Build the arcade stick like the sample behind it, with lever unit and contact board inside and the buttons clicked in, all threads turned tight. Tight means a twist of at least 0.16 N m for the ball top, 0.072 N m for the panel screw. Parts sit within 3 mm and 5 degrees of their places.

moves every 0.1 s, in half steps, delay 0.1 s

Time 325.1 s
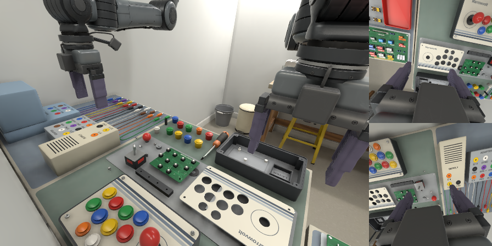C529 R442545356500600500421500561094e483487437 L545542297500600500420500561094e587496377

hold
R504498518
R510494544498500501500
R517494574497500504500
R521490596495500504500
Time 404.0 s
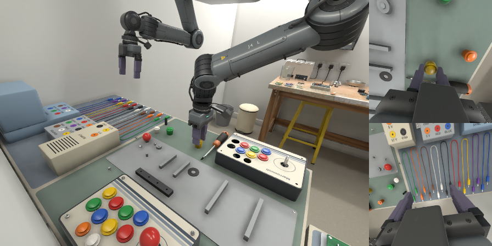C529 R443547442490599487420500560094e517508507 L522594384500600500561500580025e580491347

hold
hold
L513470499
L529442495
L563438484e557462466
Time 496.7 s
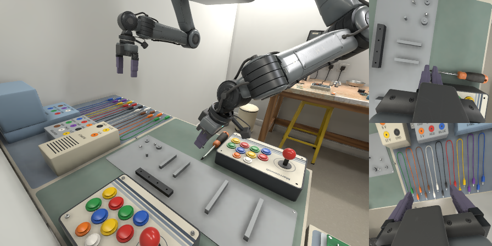C529 R439547447490599487420500560094e513508512 L523583364466590527563500578008e609497366

L567496506510500513500
L534498502505500506500
L511500499
hold
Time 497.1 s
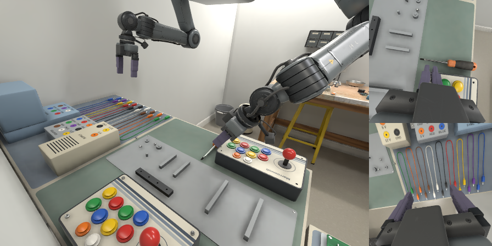C529 R439547447490599487420500560094e513508512 L535582365459585533563501578008e625490369

hold
hold
L502502499513500514500
L504504498524500527500
L505506497526500532500
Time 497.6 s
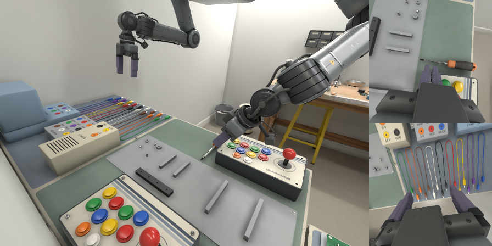C529 R439547447490599487420500560094e513508512 L535582365455582536563500578008e625490369

L504506498525500530500
L501506497516500519500
L501506497
L502506499
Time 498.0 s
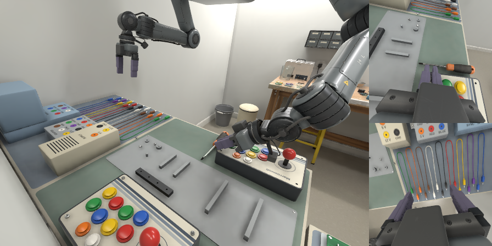C529 R439547447490599487420500560094e513508512 L536583364440564548563500578008e622492369

L502506499
L501506497
L501504497
L504502498
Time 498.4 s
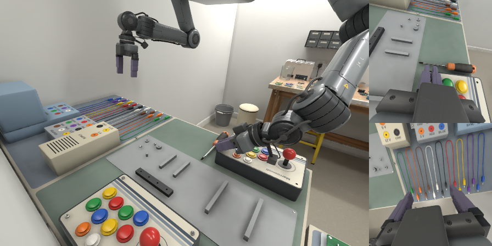C529 R439547447490599487420500560094e513508512 L537585364440564548563500578008e621493368

L507500497
L508502494
L510502493
hold
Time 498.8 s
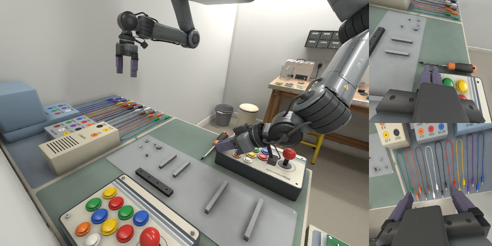C529 R439547447490599487420500560094e513508512 L537585364440563549563500578008e621493368

L510502493
hold
hold
L508502494
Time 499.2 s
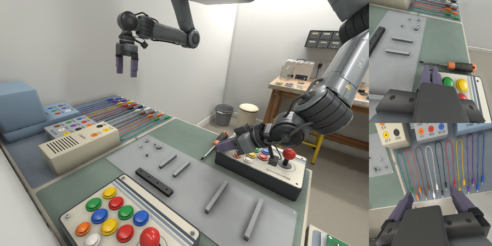C529 R439547447490599487420500560094e513508512 L537585363440563549563500578008e621492368

L510502493
hold
hold
hold
L504500498500500500500
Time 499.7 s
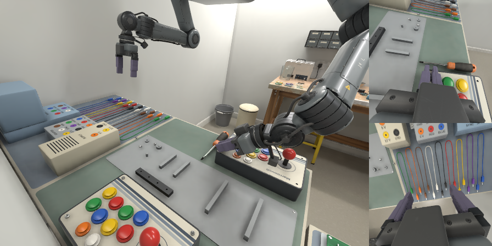C529 R439547447490599487420500560094e513508512 L537585363440563549563500578008e621492368

hold
hold
hold
L500500500500500500500
hold
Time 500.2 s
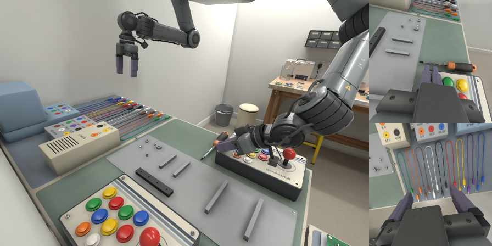C529 R439547447490599487420500560094e513508512 L537585363439562549563500578008e621493368

hold
hold
L500500500500500500510
L500500500500500500507
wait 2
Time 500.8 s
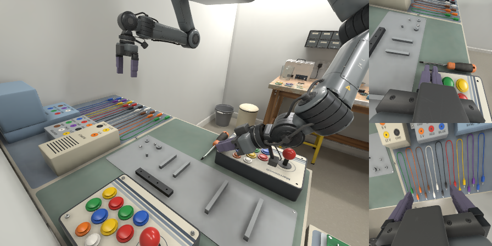C529 R439547447490599487420500560094e513508512 L537585363439562549563500578010e621493368

hold
hold
L500494500499500498500
L498472496496496495500
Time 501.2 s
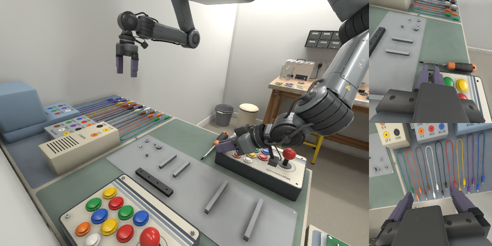C529 R439547447490599487420500560094e513508512 L537585363439563549563500578015e621493368

L485458496493490490500
L447474505490474483500
L407496513486458476500
L390514519486450469500
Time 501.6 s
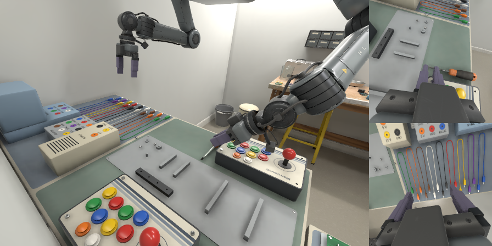C529 R439547447490599486420500560094e513508512 L529579363441572536551499586015e626491371

L390522516486448467500
L392524515489448468500
L396524518493450466500
L398524519496450464500
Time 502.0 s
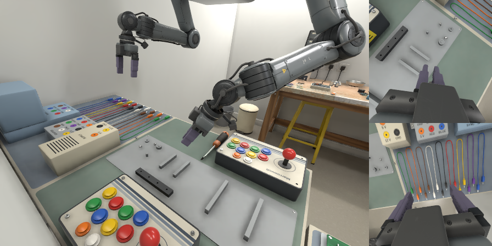C529 R439547447490599487420500560094e512508512 L505583367452587508514499599015e614503380

L398524519498450463500
L398524524501450464500
L399522525505450464500
L402520526511450466500
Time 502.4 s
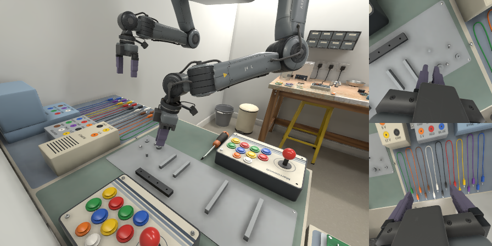C529 R439547447490599487420500560094e512508512 L483589372477597495476499597015e584513388

L405520525512454470500
L426520521509464476500
L452518516506476484500
L482512509504488494500
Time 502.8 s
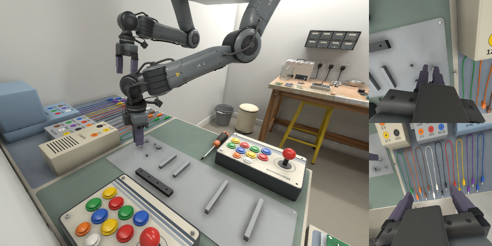C529 R438547447489599487420500560094e512508512 L464593377498600499447500585015e550508393

hold
L502502499500500500500
hold
hold
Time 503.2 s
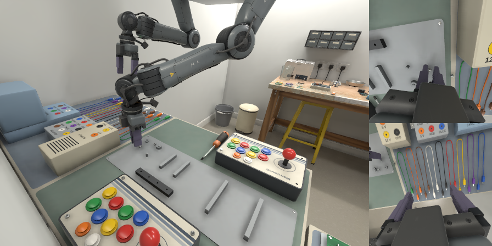C529 R439547447490599487420500560094e513508512 L463594378500600500444500583015e544506394

hold
L502514499
L500526500
L499526498
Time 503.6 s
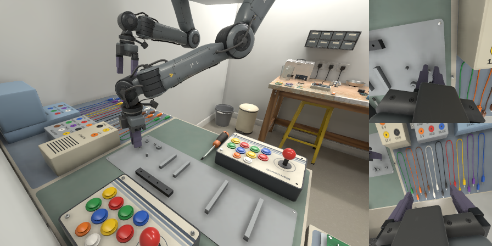C529 R439547447490599487420500560094e513508512 L463596377500600500444500583015e543505393

L500518500500502500500
L500508500
L500502500
hold
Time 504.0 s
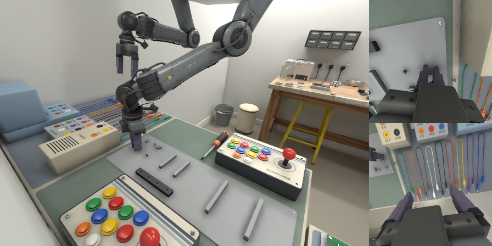C529 R439547447490599487420500560094e513508512 L463600377500600500445500583015e541504393

L500500500500500500485
hold
hold
hold
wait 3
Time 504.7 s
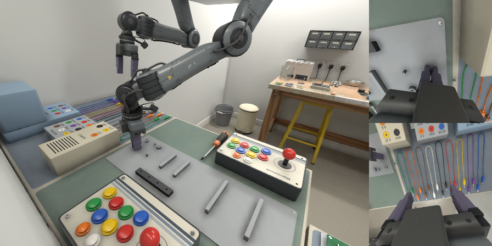C529 R439547447490599487420500560094e513508512 L463599377500600500445500583008e541504393

hold
L523482502497504504500
L550466503494508507500
L588470507493512512500
L606478510492516515500
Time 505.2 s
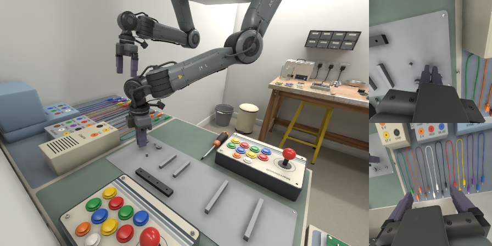C529 R439547447490599487420500560094e513508512 L470595378496600497448500586008e551509394

L619482513492518517500
L621482514491520519500
L624482515491522519500
L624480515493520519500
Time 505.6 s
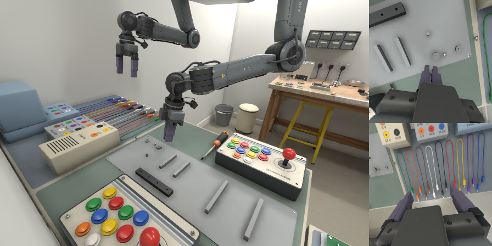C529 R439547447490599487420500560094e513508512 L495590381482598492461500592008e586515394

L620480516494520520500
L620480516494520520500
L623480517494520520500
L622480515497520521500
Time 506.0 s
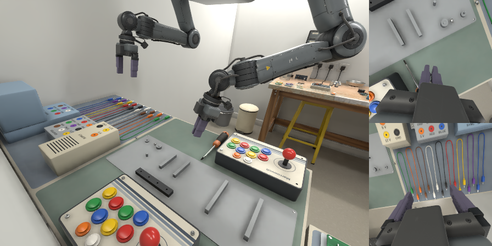C529 R439547447490599487420500560094e513508512 L522586384466594491475500597008e620503387

L622480515497520521500
L618480515497520521500
L595488513497516517500
L568498508497512512500
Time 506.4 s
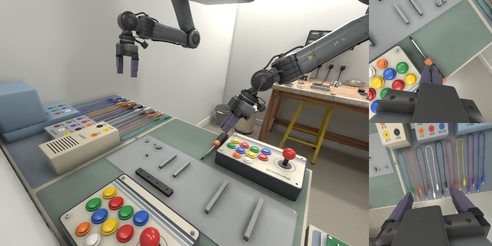C529 R439547447490599487420500560094e513508512 L548582388451587495490500599008e644480380

L536502505499506507500
L512502503
hold
hold
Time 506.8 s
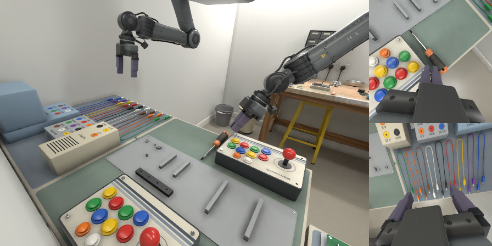C529 R439547447490599487420500560094e513508512 L555582389447585497494500600008e648472378

hold
L503504501500500518500
L504506500499500536500
L507506501497500541500
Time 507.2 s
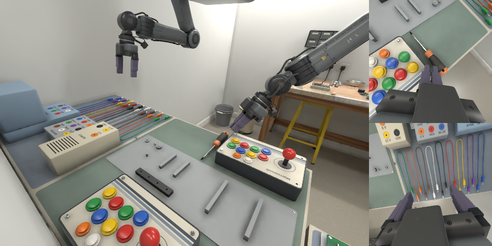C529 R439547447490599487420500560094e513508512 L555582389440580497494500600008e648472379

L506504499498500538500
L504504500499500525500
L503506501
L502508499
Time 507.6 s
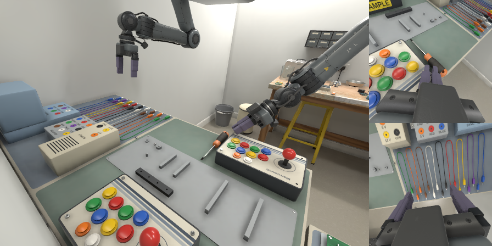C529 R439547447490599487420500560094e513508512 L557583389423564496494500600008e649474383

L502508499
hold
L503504501
L504504500
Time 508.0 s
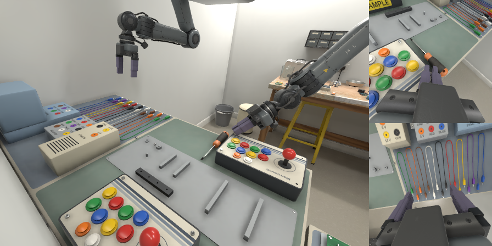C529 R439547447490599487420500560094e513508512 L557584389423564495494500600008e649475384

L509504500
L512504501
L513504500
L513504500
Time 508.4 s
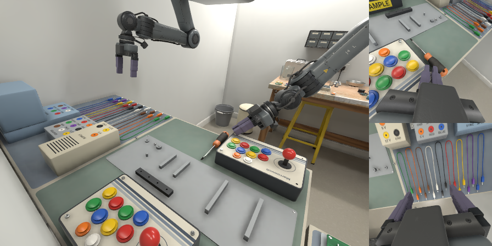C529 R438547447490599487420500560094e513508512 L558585389423564495494500600008e649475384

hold
hold
L502500499500500500500
hold
hold
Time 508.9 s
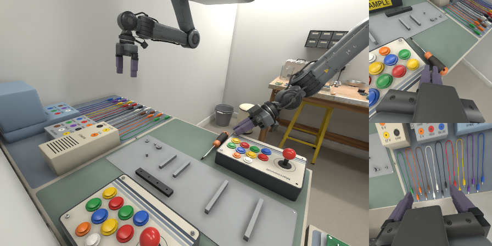C529 R439547447490599487420500560094e513508512 L558585389423563496494500600008e649475384

hold
L502500499500500500510
L502500499500500500507
hold
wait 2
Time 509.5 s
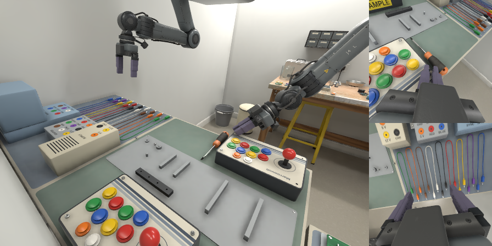C529 R439547447490599487420500560094e513508512 L558585389423563496494500600015e649475384

hold
L496492502501506497500
L489472505499520494500
L473464508498540492500
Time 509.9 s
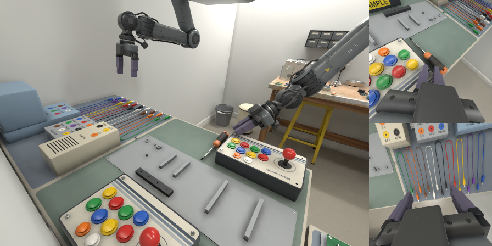C529 R439547447490599487420500560094e513508512 L557583389424565499498499600015e649474383

L454482515497568488500
L441502516496588486500
L439508516493594486500
L442508514491596486500
